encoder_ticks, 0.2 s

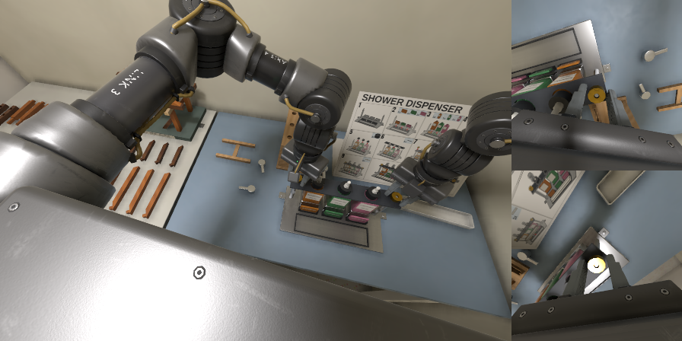R joints 105 38 -127 115 -60 0 -166, 464 -289 142, 0 1 -100, -51 -86 0, 35. L joints 94 -3 -108 97 -71 2 166, 444 -9 142, 0 0 -100, 41 91 0, 35. Torso joints 796. Base. Camera 116 20 677, 50 15 -85, 29 -96 0
3237,2482,609,3355,1363,2043,157,35,3122,2017,818,3157,1235,2074,3935,35,796,0,0,2048

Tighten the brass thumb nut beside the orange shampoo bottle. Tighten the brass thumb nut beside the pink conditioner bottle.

3237,2483,608,3355,1363,2043,155,0,3122,2015,818,3155,1235,2074,3935,0,796,0,0,2048
